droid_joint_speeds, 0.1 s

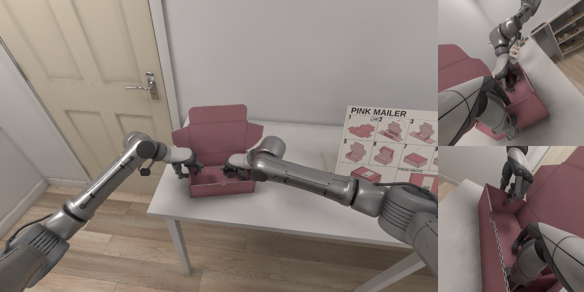R joints 55 31 -70 91 57 -46 7, 647 18 5, 1 0 -100, 45 89 1, 23, tips 15 23 121, 17 77 122, 6 47 80, -11 43 71. L joints 24 36 -21 105 73 -68 -35, 614 176 50, 9 -21 -97, -35 91 -23, 8, tips 17 -34 122, 18 -67 124, 7 -48 76, -11 -43 71. Torso joints 791. Base. Camera 133 10 646, 74 10 -67, 13 -99 0

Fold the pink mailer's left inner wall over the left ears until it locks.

[0.00, 0.00, 0.00, -0.01, 0.01, 0.00, -0.01, 0.96, 0.000, 0.021, -0.001, 0.010, -0.019, -0.010, 0.000, 0.000, 0.000, 0.000, 0.000, 0.000, -0.02, -0.05, 0.02, -0.09, 0.07, 0.08, -0.13, 0.96, 0.000, 0.045, -0.004, 0.001, 0.014, 0.003, 0.000, 0.000, 0.000, 0.000, 0.000, 0.000, -0.002, 0.000, 0.000, 0.00]
